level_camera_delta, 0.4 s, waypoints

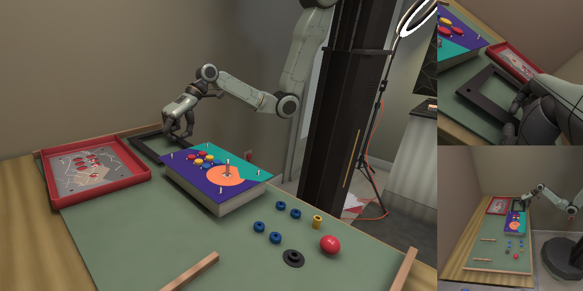R -137 342 799, -8 99 -7, -75 -10 -65, 9, tips 23 36 128, 24 75 132, 8 54 76, -13 52 68. Base. Camera 1166, 1 41 91, 100 -3 0

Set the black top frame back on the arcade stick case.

R502446498499500501491t501510496i502487493m500500500r500500500 B500500500
